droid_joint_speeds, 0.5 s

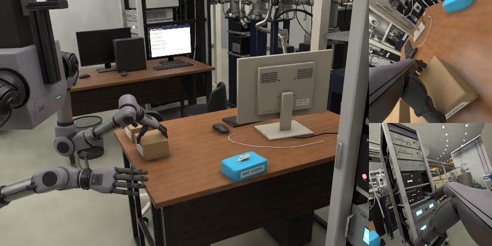R joints -32 10 139 158 19 -98, 409 -162 923, 81 45 -38, 59 -65 48, 96, tips 15 -12 123, 26 105 124, 5 106 125, -16 106 122, -40 102 103. L joints -11 -1 131 -28 -93 14, 337 353 822, -17 21 -96, -88 -47 5, 96, tips 15 11 122, 27 -118 115, 5 -116 119, -17 -115 117, -41 -108 99. Torso joints 390. Base. Camera 696 -1085 1460, -13 93 -36, 99 11 -5

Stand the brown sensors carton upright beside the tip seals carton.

[0.00, 0.00, 0.00, 0.00, 0.00, 0.00, 0.00, 0.000, 0.000, 0.000, 0.000, 0.000, 0.000, 0.000, 0.000, 0.000, 0.000, 0.000, 0.000, 0.000, 0.000, 0.000, -0.02, 0.00, -0.01, 0.00, 0.02, 0.01, 0.00, -0.001, 0.059, -0.006, -0.006, -0.022, -0.009, 0.000, -0.025, -0.005, 0.004, -0.014, -0.006, 0.000, 0.000, 0.000, 0.000, 0.000, 0.000, 0.000]
